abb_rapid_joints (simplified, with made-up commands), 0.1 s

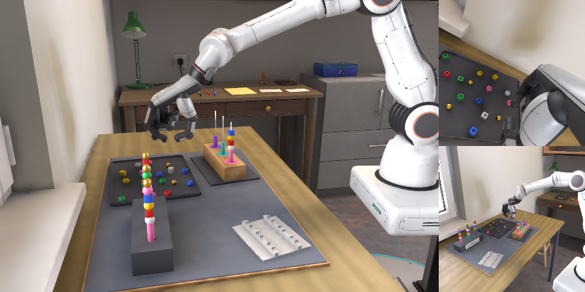R joints 3 19 95 -9 34 -7, 739 -17 90, 0 1 -100, 100 -7 0, 7, tips 25 46 154, 25 87 157, 9 62 105, -14 58 94, -30 56 84. Torso joints 329. Base. Camera 623 981 427, -2 -94 -33, -100 2 0
MoveAbsJ [3.3,19.1,94.7,-8.9,33.7,-7.4], v10, fine, tool0;
g_MoveTo 7.3;
Set_thumb [24.8,46.1,154.5];
Set_index [25.1,87.4,157.0];
Set_middle [8.7,62.0,104.8];
Set_ring [-13.8,57.5,93.7];
Set_little [-30.1,55.5,84.4];
Set_torso [329.1];
Set_base [0.0,0.0,0.0];

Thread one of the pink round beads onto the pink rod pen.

MoveAbsJ [3.3,25.9,88.7,-15.2,32.5,1.9], v300, fine, tool0;
g_MoveTo 7.1;
Set_thumb [24.8,46.0,154.6];
Set_index [25.0,86.9,156.8];
Set_middle [8.7,62.2,105.4];
Set_ring [-13.9,57.7,94.0];
Set_little [-29.8,55.4,84.2];
Set_base [-0.1,0.0,0.0];
